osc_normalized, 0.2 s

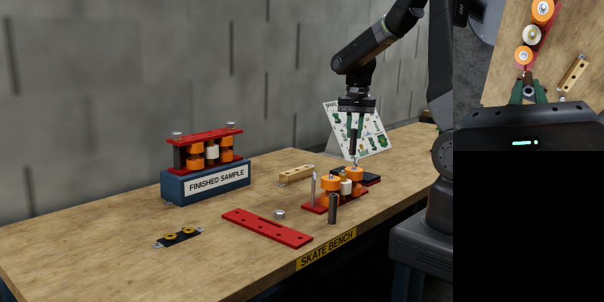R 448 -152 195, 1 1 -100, 87 49 1, 21. Base. Camera -263 1031 504, 72 -64 -26, -67 -74 -1

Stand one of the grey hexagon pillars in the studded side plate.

[-0.037, -0.063, 0.008, 0.001, 0.003, 0.027, 1.00, 0.000, 0.000, 0.000]
